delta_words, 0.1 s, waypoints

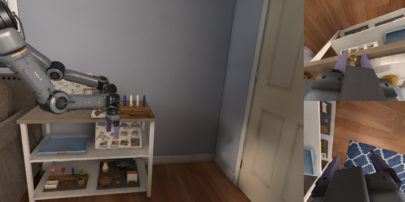R -214 486 1112, 0 100 0, 59 0 -81, 94. L -251 467 1341, 6 98 19, -95 0 33, 44. Base. Camera 1225, 1 24 97, 100 -5 0

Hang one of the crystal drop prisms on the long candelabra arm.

R right 0 L right 0 tipaway 0 close 33 B500501500
